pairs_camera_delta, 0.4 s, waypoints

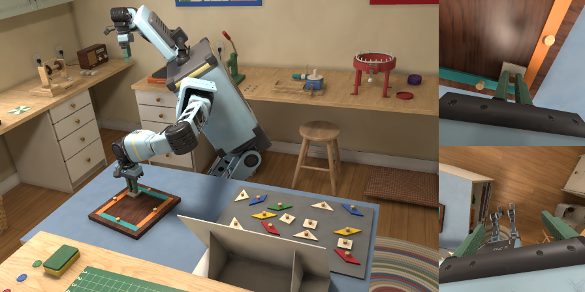R -461 -448 1983, 8 87 48, -11 -47 87, 110. L -364 185 1664, 9 87 48, -86 -18 47, 13. Base. Camera 971, -8 -87 -48

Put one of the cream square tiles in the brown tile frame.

R: position x=+0 y=+0 z=+0 | L: position x=+0 y=+2 z=+3 rotation rx=+0.0 ry=+0.0 rz=+0.0 grip=+10 | base forward=+0 left=+0 turn_left=+0.0
